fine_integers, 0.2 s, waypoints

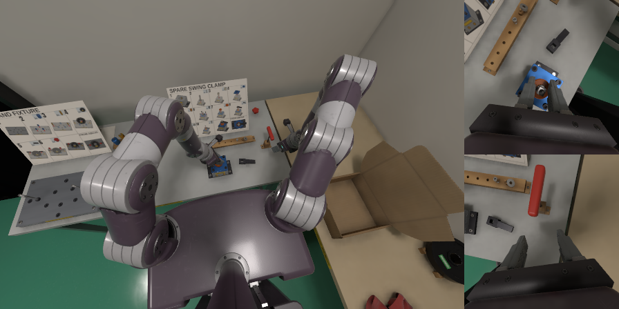R 387 -340 134, 35 12 -93, 34 -94 0, 60. L 385 -27 119, 13 -40 -91, -94 -33 1, 27. Base. Camera 5 -15 900, 45 -9 -89, -20 -98 0
38706,-34047,13396,-29781,-5266,-5777,5992,38466,-2731,11909,23150,-16408,5074,2747,0,0,0

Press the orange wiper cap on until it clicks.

38683,-34041,13399,-29787,-5270,-5773,5992,38358,-2688,11245,23162,-16406,5089,2743,3,-22,0
